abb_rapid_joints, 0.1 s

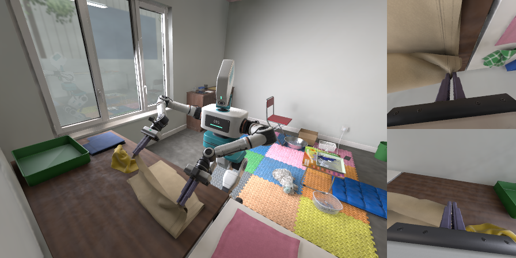R joints 118 41 -115 97 -125 53 -106, 692 -209 959, 84 0 -55, 0 -100 0, 3. L joints 111 29 -123 87 -133 45 -93, 732 178 883, 84 0 -54, -1 100 -1, 9. Torso joints 206. Base. Camera 1122 527 1478, -73 -55 -41, -62 79 3
T_ROB_R: MoveAbsJ [117.5,40.5,-114.8,97.4,-124.7,52.9,-106.3], vmax, fine, tool0;
T_ROB_R: g_MoveTo 3.2;
T_ROB_L: MoveAbsJ [111.0,29.4,-123.1,87.1,-132.7,45.1,-93.1], vmax, fine, tool0;
T_ROB_L: g_MoveTo 9.0;
Set_torso [206.2];
Set_base [0.0,0.0,0.0];

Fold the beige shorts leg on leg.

T_ROB_R: MoveAbsJ [117.1,42.5,-115.3,102.0,-127.4,54.4,-103.4], vmax, fine, tool0;
T_ROB_R: g_MoveTo 0.0;
T_ROB_L: MoveAbsJ [110.5,30.3,-123.1,89.9,-136.1,46.5,-90.4], vmax, fine, tool0;
T_ROB_L: g_MoveTo 5.0;
Set_base [-0.1,0.0,0.0];
